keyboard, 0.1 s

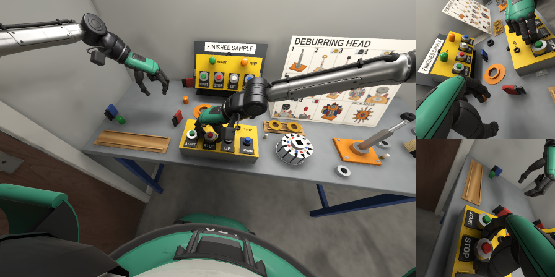R 1 390 280, 0 100 0, -88 0 47, 45, tips 15 17 124, 23 77 125, 7 77 126, -10 40 66, -21 39 59. L -206 330 453, -1 100 -1, -97 -1 -23, 46, tips 15 -16 124, 24 -77 126, 6 -77 126, -10 -40 66, -21 -39 60. Base. Head 9 49. Camera 464, -1 82 57, 100 2 0

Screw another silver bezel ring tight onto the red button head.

R> q7 L> x1
